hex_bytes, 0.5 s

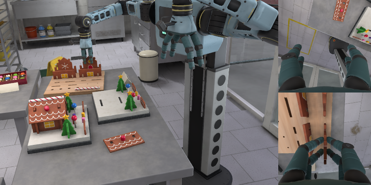R -308 471 1503, 0 100 0, -10 0 100, 2, tips 18 -8 132, 19 11 132, -19 11 132, -19 -9 132. L 119 262 824, 0 100 0, -56 0 83, 112, tips 19 66 131, 19 -66 131, -19 -66 131, -19 66 131. Base. Camera 563, -2 41 91, 100 4 0

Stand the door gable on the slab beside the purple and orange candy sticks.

80280172D800800800FFF8008667D08007707AE8007687AD80088D7B7800800800800800800000800800800800800800800800800800800800800800800
